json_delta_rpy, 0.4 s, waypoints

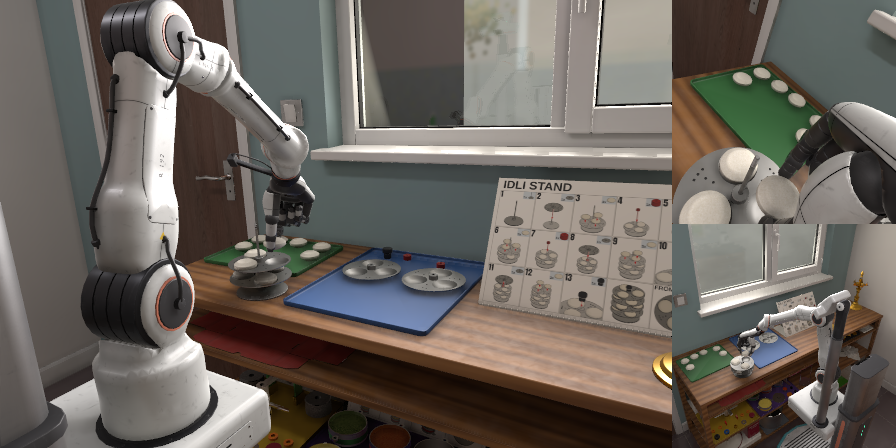R 600 217 957, -9 20 -98, 90 44 0, 28, tips 22 32 176, 22 101 178, 9 63 94, -14 59 84, -31 58 76. Base. Camera -337 -601 1312, 80 54 -25, 54 -84 -6

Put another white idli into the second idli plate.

{"arm": {"position": {"x": -0.2, "y": -0.3, "z": -15.9}, "grip": 0.10, "thumb": {"thumb_x": 0.5, "thumb_y": 3.1, "thumb_z": 0.0}, "index": {"index_x": 0.3, "index_y": -3.3, "index_z": -0.5}, "middle": {"middle_x": 0.0, "middle_y": -0.5, "middle_z": 0.3}, "ring": {"ring_x": -0.3, "ring_y": -0.1, "ring_z": 0.2}, "little": {"little_x": 0.8, "little_y": 0.0, "little_z": 0.3}}}
